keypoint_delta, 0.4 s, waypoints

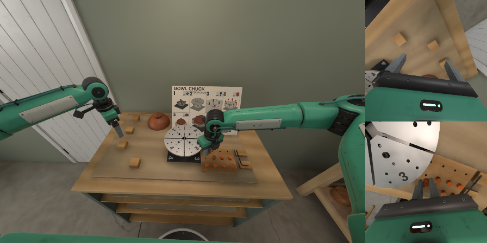R 124 517 352, -1 100 1, 89 0 45, 17. L -323 417 418, 0 100 -1, -69 0 72, 104. Base. Camera 604, 0 66 75, 100 0 0

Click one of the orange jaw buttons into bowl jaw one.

R464432542515501507485501492 L501500500499500499499500499 B500500500
